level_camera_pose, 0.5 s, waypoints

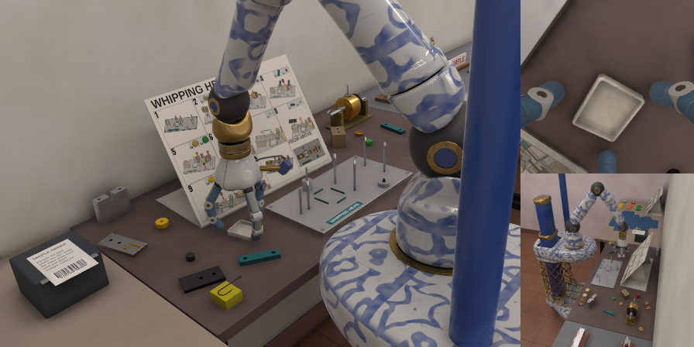R -84 556 904, 0 100 0, -55 0 -84, 82, tips 0 -49 147, 42 24 147, -42 24 147. Base. Camera 581, -4 45 89, 100 9 0
R479639476500600500445500416082t500500500i500500500m500500500 B500500500

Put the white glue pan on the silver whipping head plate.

R479642476500600500445500416082
